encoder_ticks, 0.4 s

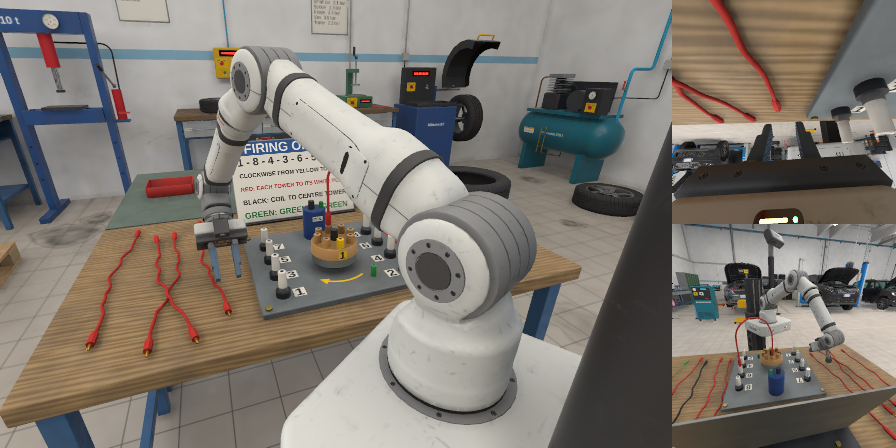R joints 10 61 76 15 90 11, 555 -26 68, -64 38 -66, -48 -88 -3, 32. Torso joints 527. Base. Camera -31 344 475, 56 -72 -40, -79 -61 0
2160,2737,2916,2222,3067,2177,32,527,0,0,2048

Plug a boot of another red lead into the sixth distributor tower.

2151,2770,2878,2239,3109,2215,32,527,0,0,2048
